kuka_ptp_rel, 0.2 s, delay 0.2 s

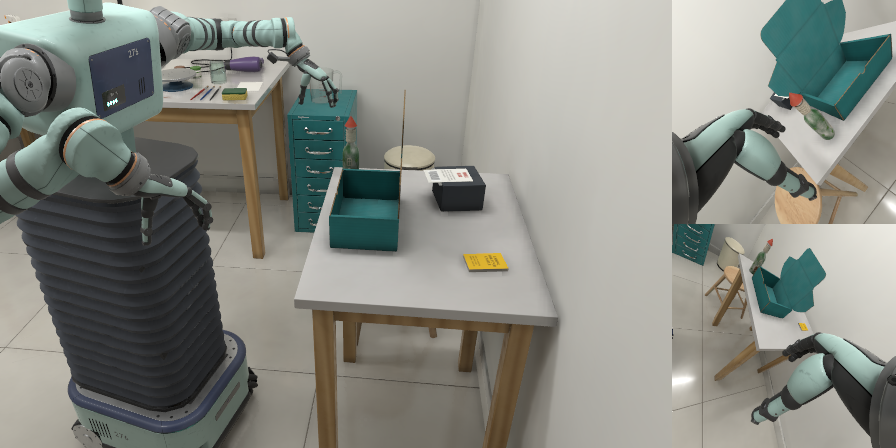R joints 20 64 6 117 118 -99 9, 423 -314 980, 0 0 -100, 59 81 0, 80, tips 13 -7 104, 18 85 105, 3 86 105. L joints -23 74 31 130 88 -74 51, 368 418 959, 2 -6 -100, -100 -2 -2, 79, tips 13 7 104, 18 -85 105, 3 -86 105. Torso joints 241. Base. Camera 923 -905 1420, -31 80 -51, 94 35 -1

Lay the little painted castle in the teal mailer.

R: GRIP(68.6)
R: SET_thumb({thumb_x 0.0, thumb_y -0.2, thumb_z -0.7})
R: SET_index({index_x 0.0, index_y -0.4, index_z -0.1})
R: SET_middle({middle_x 0.0, middle_y -1.6, middle_z 0.0})
L: PTP_REL {A1 1.39, A2 -4.24, A3 -1.84, A4 -3.49, A5 1.60, A6 4.44, A7 -3.19}
L: GRIP(68.5)
L: SET_thumb({thumb_x 0.0, thumb_y 0.2, thumb_z -0.7})
L: SET_index({index_x -0.1, index_y 0.4, index_z -0.2})
L: SET_middle({middle_x 0.0, middle_y 1.6, middle_z 0.0})
